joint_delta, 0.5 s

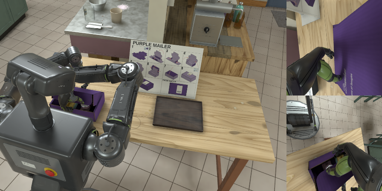R joints 105 -2 -102 99 97 -65 -31, 359 102 111, 46 -29 -84, -48 71 -51, 55, tips 18 12 125, 24 81 125, 6 82 126, -10 40 66, -21 40 60. L joints 71 31 -63 89 64 -102 -1, 507 180 95, -24 49 -84, -60 60 53, 72, tips 13 -5 125, 22 -93 126, 6 -90 125, -10 -40 60, -21 -39 55. Torso joints 363. Base. Camera -393 -429 1051, 69 17 -70, 28 -96 5

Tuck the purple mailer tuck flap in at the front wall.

R430496525482462453415499t491500499i500499500m501500500r500500500l500499500 L464551528571494558517503t502502500i501500500m500499500r500499502l500500501 T499 B500500500
